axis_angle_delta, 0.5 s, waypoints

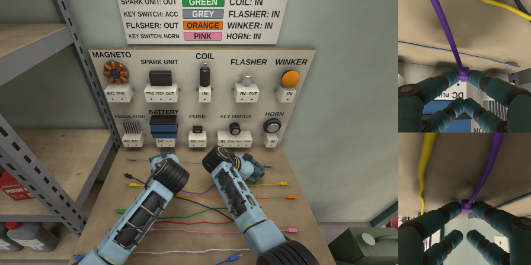R 579 -213 848, 29 -73 -61, 93 37 0, 10, tips 18 -10 132, 19 16 131, -19 10 131, -19 -10 131. L 581 128 900, 74 27 -62, -35 94 0, 6, tips 18 10 130, 19 -12 131, -19 -5 130, -19 5 130. Base. Head 0 41. Camera 138 1 1420, 75 0 -66, 0 -100 0

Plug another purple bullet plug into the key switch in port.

right position: 0.0 0.0 0.1; rotation: 0.11 0.97 -0.23 0.2; gripper: 0.0; thumb: 0.1 3.5 -2.5; index: 0.0 -4.7 -3.8; middle: 0.0 -4.5 -4.0; ring: 0.0 4.5 -4.0
left position: -0.3 -1.9 0.8; rotation: -0.01 0.01 -1.00 9.2; gripper: 0.0; thumb: 0.0 -1.8 -0.8; index: 0.0 2.9 -1.6; middle: 0.0 2.3 -1.5; ring: 0.0 -2.3 -1.5
base: 0.0 0.0 0.0
head: 0.1 -0.1
